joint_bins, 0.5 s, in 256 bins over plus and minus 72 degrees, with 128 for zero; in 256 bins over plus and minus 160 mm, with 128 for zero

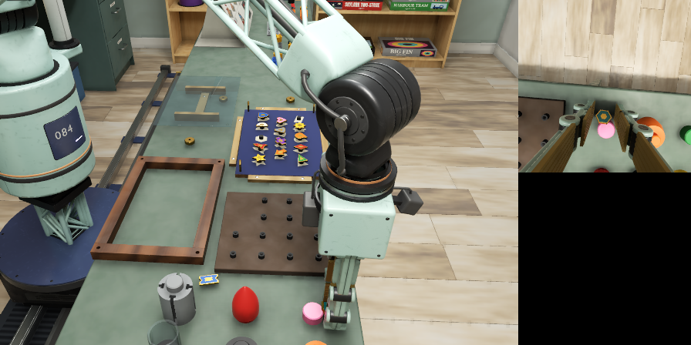R joints 18 62 56 0 62 143, 1013 -316 29, 0 0 -100, 33 -95 0, 39. Torso joints 16. Base. Camera 1082 -745 589, -33 73 -60, 91 42 0

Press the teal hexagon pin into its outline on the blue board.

128 128 128 128 128 128 37 128 128 128 128
